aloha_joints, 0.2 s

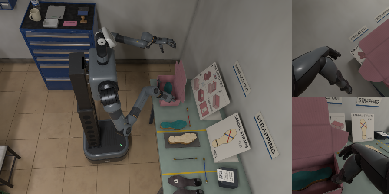R joints 11 22 -46 114 -16 -76 103, 543 -40 140, 33 44 -84, 80 -59 1, 67, tips 17 5 124, 27 89 125, 6 89 125, -13 41 67. L joints -10 66 -2 121 28 -19 36, 596 340 302, 63 -16 -76, -74 20 -65, 96, tips 17 13 122, 29 -106 123, 6 -107 125, -18 -107 121. Torso joints 742. Base. Camera 80 -969 1543, 16 55 -82, 98 -15 9
[-0.168, 1.150, -0.028, 2.113, 0.495, -0.333, 0.636, 1.00, 0.017, 0.013, 0.122, 0.029, -0.106, 0.123, 0.006, -0.107, 0.125, -0.018, -0.107, 0.121, 0.197, 0.392, -0.805, 1.992, -0.271, -1.319, 1.804, 0.70, 0.017, 0.005, 0.124, 0.027, 0.089, 0.125, 0.006, 0.089, 0.125, -0.013, 0.041, 0.067, 0.742, 0.000, 0.000, 0.000]

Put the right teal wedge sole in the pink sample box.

[-0.168, 1.150, -0.029, 2.112, 0.494, -0.334, 0.636, 1.00, 0.017, 0.013, 0.122, 0.029, -0.106, 0.123, 0.006, -0.107, 0.125, -0.018, -0.107, 0.121, 0.133, 0.383, -0.784, 2.020, -0.370, -1.403, 1.895, 0.70, 0.017, 0.005, 0.124, 0.027, 0.088, 0.125, 0.006, 0.088, 0.125, -0.013, 0.041, 0.067, 0.742, 0.000, 0.000, 0.000]
